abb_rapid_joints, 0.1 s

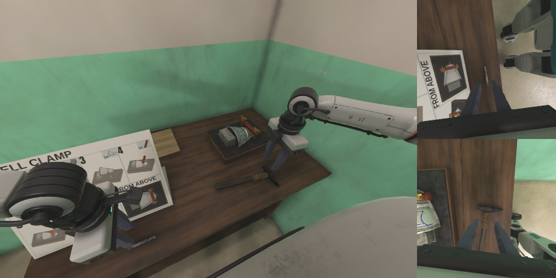R joints 57 82 -61 119 -96 88 134, 361 -383 116, 0 0 -100, -99 12 0, 46. L joints 112 36 -120 132 -88 66 2, 310 134 115, 0 0 -100, -100 -1 0, 30. Torso joints 384. Base. Head -22 44. Camera 146 -31 557, 67 -27 -69, -38 -93 0
T_ROB_R: MoveAbsJ [56.8,81.8,-61.1,119.3,-96.0,88.4,133.5], vmax, fine, tool0;
T_ROB_R: g_MoveTo 45.8;
T_ROB_L: MoveAbsJ [111.5,35.8,-120.2,132.4,-88.3,66.0,2.1], vmax, fine, tool0;
T_ROB_L: g_MoveTo 30.0;
Set_torso [384.5];
Set_base [0.0,0.0,0.0];
Set_head [-22.0,44.0];

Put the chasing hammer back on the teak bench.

T_ROB_R: MoveAbsJ [57.7,81.6,-60.3,119.2,-94.9,90.1,133.5], vmax, fine, tool0;
T_ROB_L: MoveAbsJ [112.4,36.0,-119.2,132.3,-86.5,66.9,1.4], vmax, fine, tool0;
